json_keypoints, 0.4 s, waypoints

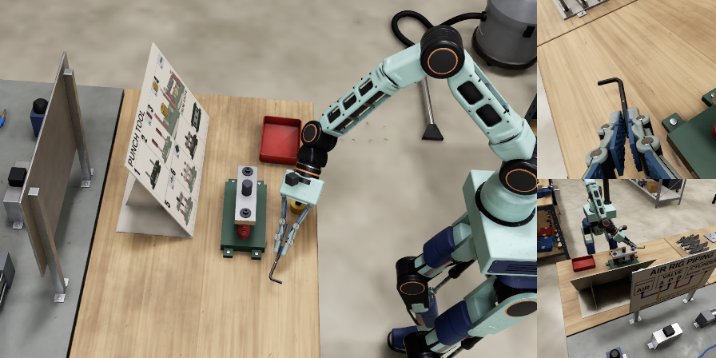R 587 117 962, 27 70 -66, 94 -34 2, 6. Base. Camera 739 1086 2410, -6 -63 -77, -100 0 8
{"arm": {"points": [554.7, 33.0, 1041.8, 574.9, 121.2, 962.0, 599.1, 112.4, 962.6]}, "base": [0.0, 0.0, 0.000]}

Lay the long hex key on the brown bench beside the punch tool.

{"arm": {"points": [554.9, 28.1, 1016.7, 579.3, 120.9, 944.0, 598.1, 114.0, 944.1]}}
